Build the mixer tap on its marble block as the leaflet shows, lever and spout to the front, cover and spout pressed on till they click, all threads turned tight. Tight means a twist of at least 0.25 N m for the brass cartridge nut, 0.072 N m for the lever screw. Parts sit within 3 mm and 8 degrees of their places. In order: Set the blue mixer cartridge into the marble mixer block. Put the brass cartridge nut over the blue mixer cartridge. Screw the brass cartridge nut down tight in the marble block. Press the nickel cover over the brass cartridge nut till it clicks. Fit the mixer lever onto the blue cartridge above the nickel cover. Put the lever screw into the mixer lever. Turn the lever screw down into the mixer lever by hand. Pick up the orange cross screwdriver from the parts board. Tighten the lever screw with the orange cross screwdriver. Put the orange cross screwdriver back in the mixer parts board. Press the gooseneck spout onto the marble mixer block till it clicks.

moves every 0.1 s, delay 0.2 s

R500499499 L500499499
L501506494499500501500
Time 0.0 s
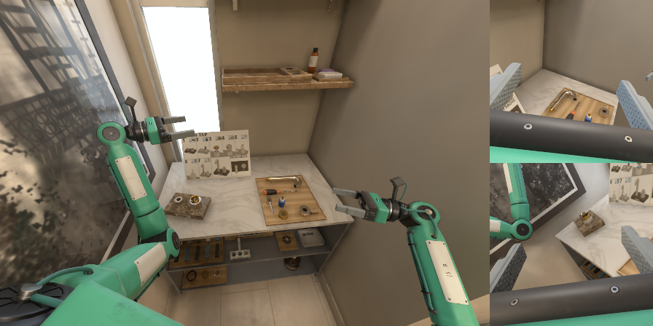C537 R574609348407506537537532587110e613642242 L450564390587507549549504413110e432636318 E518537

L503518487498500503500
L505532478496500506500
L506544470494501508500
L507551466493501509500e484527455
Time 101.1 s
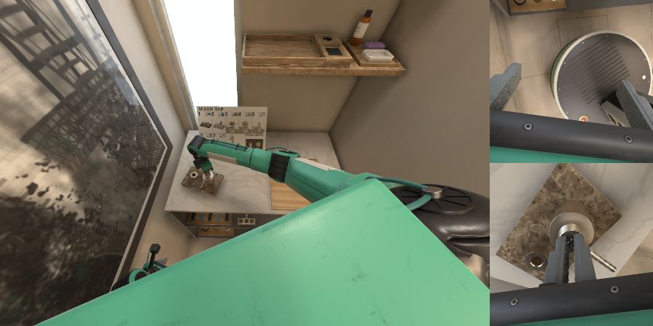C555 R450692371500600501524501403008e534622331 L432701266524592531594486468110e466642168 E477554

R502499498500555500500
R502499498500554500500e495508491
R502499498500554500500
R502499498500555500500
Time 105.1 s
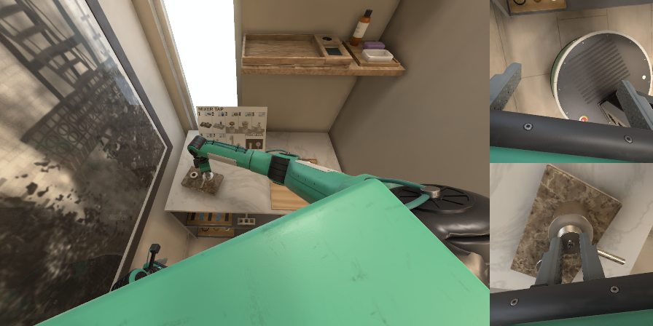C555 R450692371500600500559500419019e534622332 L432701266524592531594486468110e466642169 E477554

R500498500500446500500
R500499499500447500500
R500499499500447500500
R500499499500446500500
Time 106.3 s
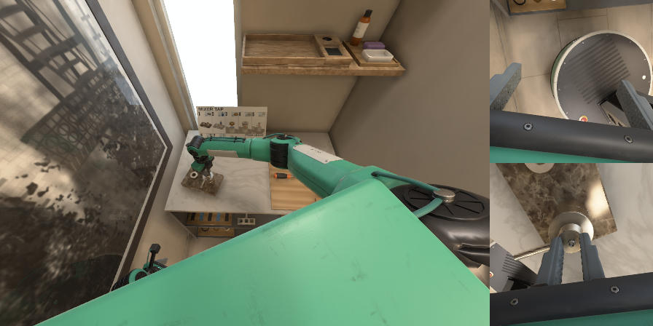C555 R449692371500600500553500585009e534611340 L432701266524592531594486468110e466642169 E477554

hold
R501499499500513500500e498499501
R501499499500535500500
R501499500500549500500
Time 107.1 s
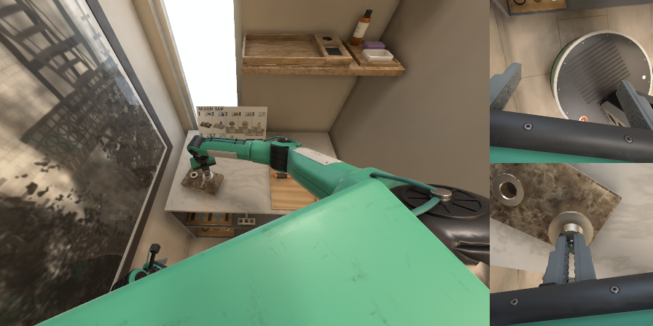C555 R450692371500600500599500514008e534615338 L432701266524592531594486468110e466642169 E477554

R502499499500554500500
R502499499500554500500
R502499499500554500500e498507493
R502499499500554500500
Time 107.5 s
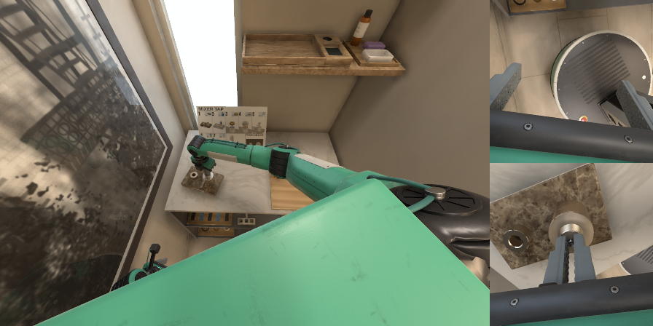C555 R450692371500600500576500435008e534620334 L432701266524592531594486468110e466642168 E477554

R502499499500555500500
R502499499500554500500
R502498498500554500500
R502498498500554500500
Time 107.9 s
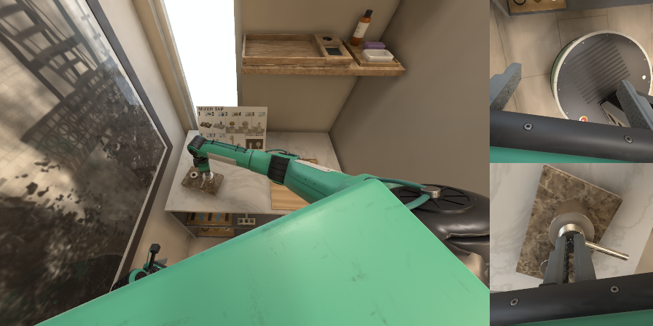C555 R450692371500600500492500400008e533624330 L432701266524592531594486468110e467642168 E477554

R502498498500553500500
R502498498500554500500
R502498498500554500500e493507490
R501498498500554500500
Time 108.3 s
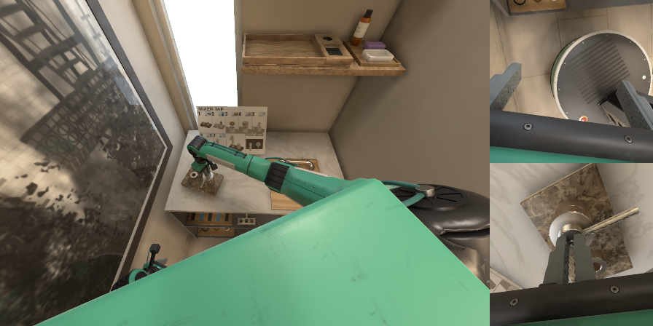C555 R450692370499600500428500431008e531628324 L432701266524592531594486468110e467642168 E477554

R501498498500554500500
R501498498500554500500
R501498498500554500500
R501497498500554500500
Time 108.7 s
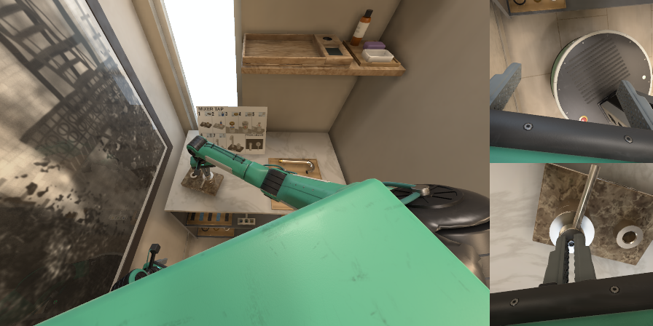C555 R450692370500600501400500508008e528632318 L432701266524592531594486468110e467642168 E477554

R500497499500554501500e489504488
R500497499500554501500
R500497499500553500500
R500497499500542500500
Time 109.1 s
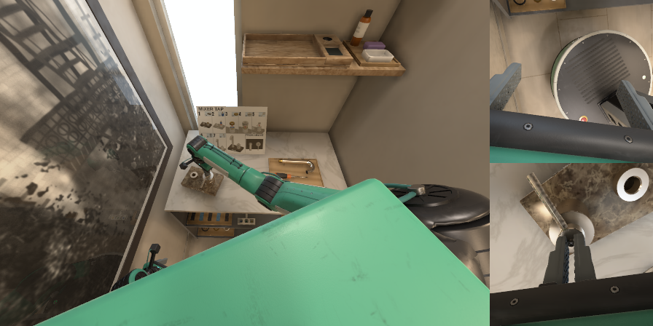C555 R450692371500600500447500585008e523634312 L432701266524592531594486468110e466642168 E477554

R500497499501520500500
hold
hold
R500497499500499500512
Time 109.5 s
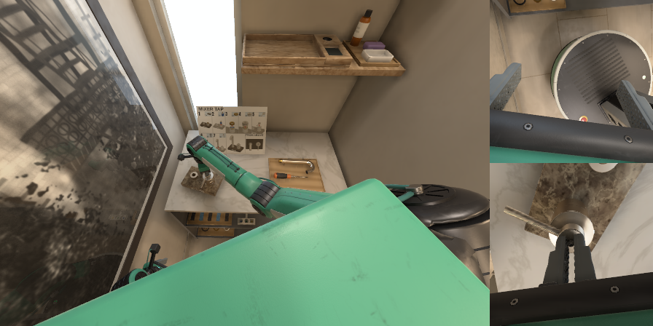C555 R450693371500600501473499596008e520635309 L432701266524592531594486468110e466642169 E477554

hold
hold
R501499499
R501500499500496500500
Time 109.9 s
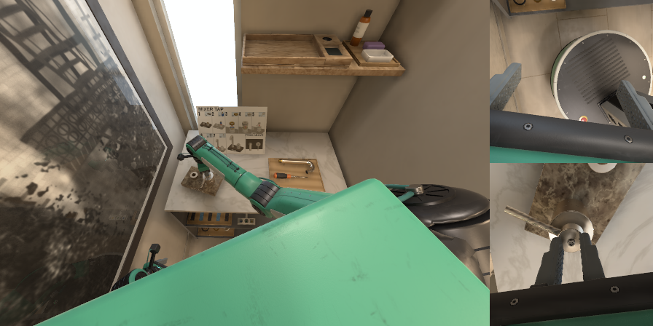C555 R449692371500600501472499596020e520635309 L432701266524592531594486468110e466642169 E477554

R501500499500477500500
R501499499500457500500e512496515
R502499499499448500500
R502500499499445500500
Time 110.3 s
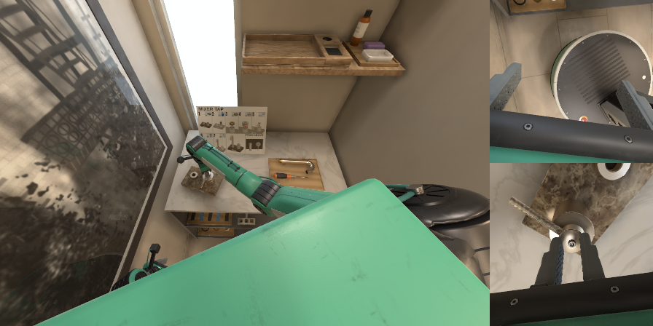C555 R449692371500600501442499581020e522634312 L432701266524592531594486468110e466642169 E477554

R502499499499446500500
R502499499500446500500
R501499499500445500500
R502500499499445500500
